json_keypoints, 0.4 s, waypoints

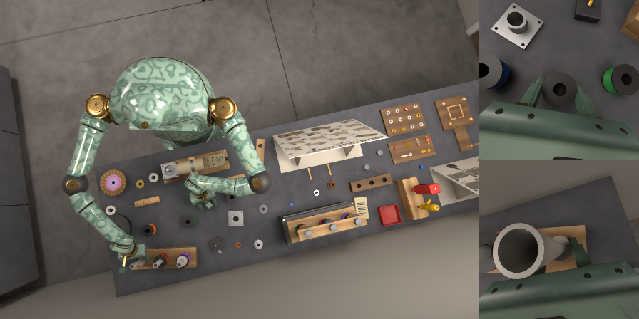R 725 -128 52, 52 12 -84, 21 -98 -1, 44. L 469 167 17, 49 20 -85, 37 -93 0, 57. Base. Camera 412 307 1405, -12 0 -99, -3 100 1
{"right": {"points": [662.5, -143.1, 153.5, 718.4, -97.2, 52.6, 731.9, -159.5, 51.9]}, "left": {"points": [410.0, 143.5, 119.3, 483.0, 131.6, 17.2, 454.3, 202.9, 17.4]}, "base": [0.0, 0.0, 0.000]}

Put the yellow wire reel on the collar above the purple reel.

{"right": {"points": [661.1, -143.4, 153.7, 715.2, -89.0, 53.0, 732.4, -167.8, 52.0]}, "left": {"points": [409.7, 144.2, 136.7, 480.8, 137.2, 34.6, 455.7, 199.3, 34.8]}, "base": [0.0, -0.1, 0.000]}
